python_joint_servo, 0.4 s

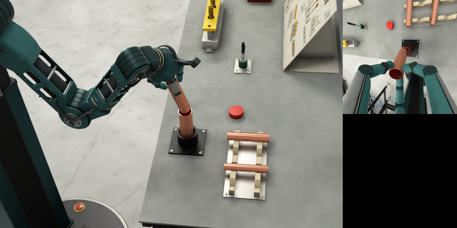R joints -16 26 118 55 -101 149, 438 249 268, -1 35 -94, -15 -93 -35, 27, tips 0 -25 153, 13 7 147, -22 13 152. Torso joints 779. Base. Camera 1096 -691 1308, -41 57 -71, 86 51 -8
arm.servo_j([-0.286, 0.446, 2.055, 0.963, -1.771, 2.609])
arm.gripper.move(0.027)
arm.move_thumb(0.000, -0.025, 0.153)
arm.move_index(0.013, 0.007, 0.147)
arm.move_middle(-0.022, 0.013, 0.152)
torso.move(0.779)
base.move(0.000, 0.000, 0.000)

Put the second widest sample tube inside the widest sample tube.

arm.servo_j([-0.278, 0.421, 2.044, 0.962, -1.757, 2.578])
arm.gripper.move(0.012)
arm.move_thumb(-0.001, -0.007, 0.145)
arm.move_index(0.005, 0.004, 0.144)
arm.move_middle(-0.001, -0.004, 0.140)
